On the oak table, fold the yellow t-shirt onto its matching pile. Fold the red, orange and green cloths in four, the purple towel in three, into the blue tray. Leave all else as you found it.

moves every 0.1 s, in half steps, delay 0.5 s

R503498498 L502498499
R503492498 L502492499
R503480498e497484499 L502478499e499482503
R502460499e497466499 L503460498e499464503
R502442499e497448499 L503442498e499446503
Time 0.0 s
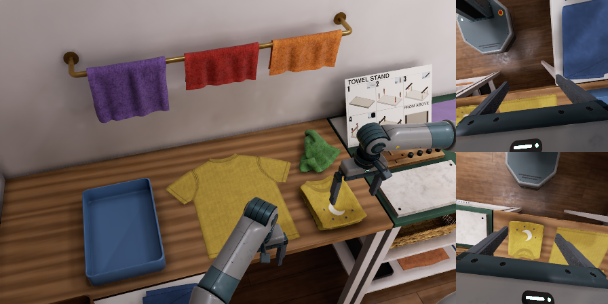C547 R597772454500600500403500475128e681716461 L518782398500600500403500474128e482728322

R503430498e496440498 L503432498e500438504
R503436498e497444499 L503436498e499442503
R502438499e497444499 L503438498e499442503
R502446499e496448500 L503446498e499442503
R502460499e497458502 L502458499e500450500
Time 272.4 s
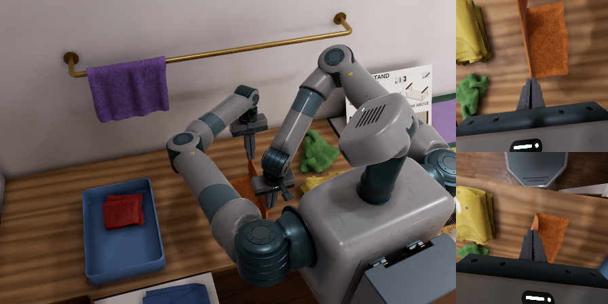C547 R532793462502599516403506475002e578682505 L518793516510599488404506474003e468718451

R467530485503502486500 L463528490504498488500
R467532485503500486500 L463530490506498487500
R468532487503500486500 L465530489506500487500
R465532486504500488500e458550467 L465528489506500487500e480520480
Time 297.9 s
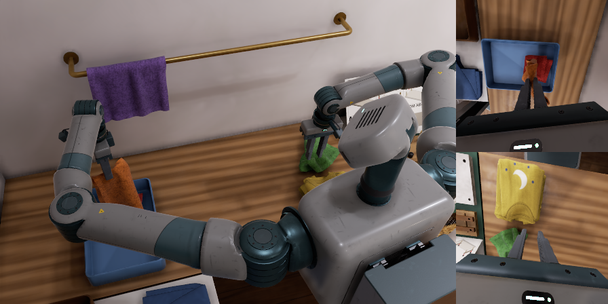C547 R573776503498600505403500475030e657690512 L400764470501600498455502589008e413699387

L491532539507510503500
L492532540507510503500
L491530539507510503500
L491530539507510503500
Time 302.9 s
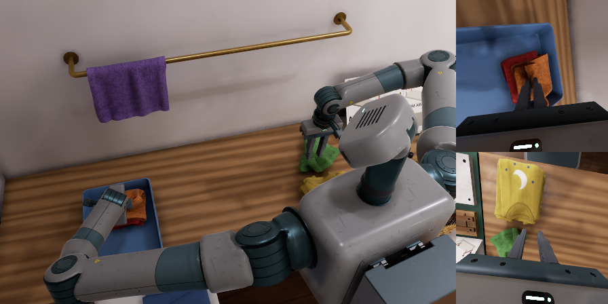C547 R573776503498600505403500475030e656690512 L403809471486583554489445583008e412719356

hold
L505496492489500498500
L508496483477500493500
L509494477469500491500
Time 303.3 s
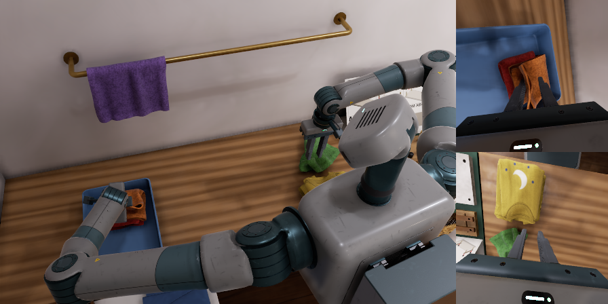C547 R573776503498600505403500475030e656690512 L403807473485583554489444582035e412719357

L513494475466500491500
L515494472463500490500
L516494469463500490500e499484548
L516496466463500490500
L516498462463500490500
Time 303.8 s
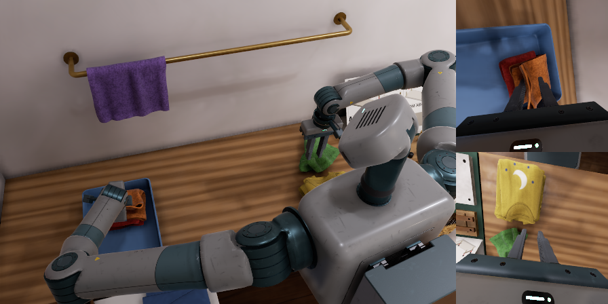C547 R573776502498600505403500475030e656690512 L403807472486585550489448585035e412719358

L519500455468500490500
L519498448471500492500
L519498441478500495500
L520496438483500496500
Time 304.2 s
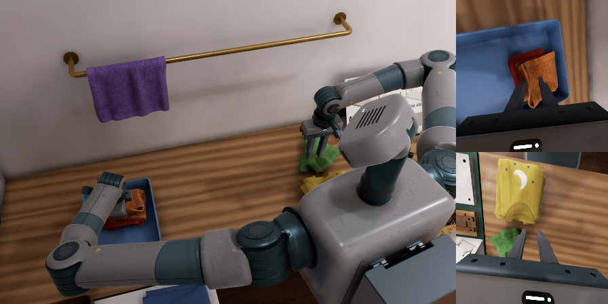C547 R573776503498600505403500475030e656690512 L405807468491594533486466593035e411717364

L519480448489498498500
L516462466492494498500
L516444485496492498500
L516436495499492498500
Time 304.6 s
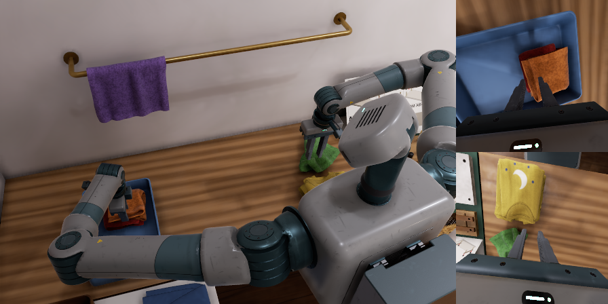C547 R573776503498600505403500475030e656690512 L407807462496598517485482597035e411715369

L514432496499490498500
L515430498499490498500
L515430498500490500500
L515434498500492500500
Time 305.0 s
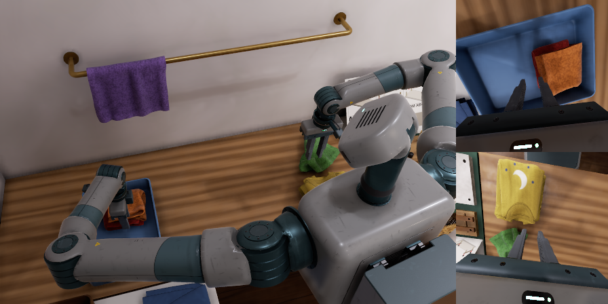C547 R573776502498600505403500475030e656690512 L410805453498600508484492598035e411713366

L511450498500494500500
hold
hold
hold
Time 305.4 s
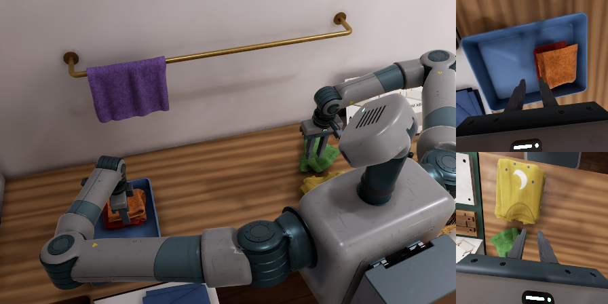C547 R573776503498600505403500475030e656690512 L412795452498600507479493597035e410710364

hold
R520506525501500502512
R538514552
R554522575
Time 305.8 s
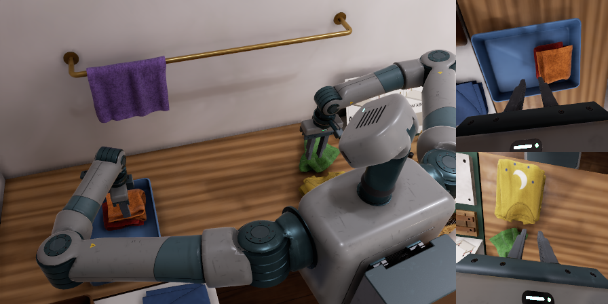C547 R573776502498600505403500475030e656690512 L413786452498600507475493597035e410707363

R560524583501500502500
R561524585
R559524586502500503500
R560528583
